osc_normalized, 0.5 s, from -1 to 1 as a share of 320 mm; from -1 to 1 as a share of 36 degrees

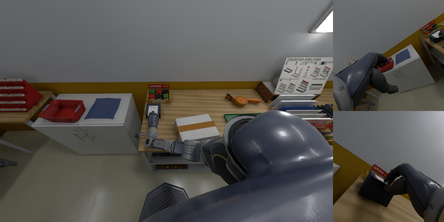R 615 -197 79, 74 -41 -54, 47 -27 84, 3, tips 15 39 125, 23 57 125, 6 57 127, -10 40 66, -22 39 60. L 379 380 397, 35 -13 -93, -87 32 -37, 78, tips 15 0 124, 21 -93 125, 4 -93 125, -13 -94 122, -27 -92 108. Base. Head -29 51. Camera 99 -35 782, 55 -31 -77, -49 -87 0

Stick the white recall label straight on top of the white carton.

[0.000, 0.000, 0.000, 0.000, 0.000, 0.000, 1.00, 0.002, 0.028, -0.010, -0.002, -0.011, -0.004, -0.001, -0.014, -0.007, 0.000, 0.000, -0.008, 0.000, 0.000, -0.008, 0.000, 0.000, 0.000, 0.000, 0.000, 0.000, -0.63, 0.000, 0.000, 0.000, 0.000, 0.000, 0.000, 0.000, 0.000, 0.000, 0.000, 0.000, 0.000, 0.000, 0.000, 0.000, 0.000, 0.000, 0.000, 0.000, 0.000]
